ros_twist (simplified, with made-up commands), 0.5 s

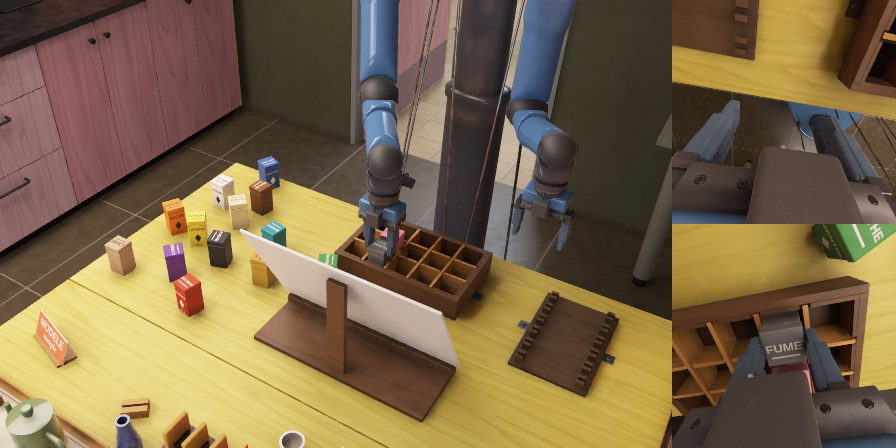R 486 39 94, 0 0 -100, 0 -100 0, 47. L 301 341 127, 0 0 -100, 0 -100 0, 94. Base. Camera 1581 624 1074, -67 -43 -60, -54 84 0

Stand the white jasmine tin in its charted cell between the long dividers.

right_twist: {linear: {x: -0.006, y: -0.104, z: 0.054}, angular: {x: 0.00, y: 0.00, z: 0.32}}
right_gripper: {position: 0.062}
left_twist: {linear: {x: 0.000, y: 0.000, z: 0.000}, angular: {x: 0.00, y: 0.00, z: 0.00}}
left_gripper: {position: 0.094}
cmd_vel: {linear: {x: 0.000, y: 0.000}, angular: {z: 0.000}}
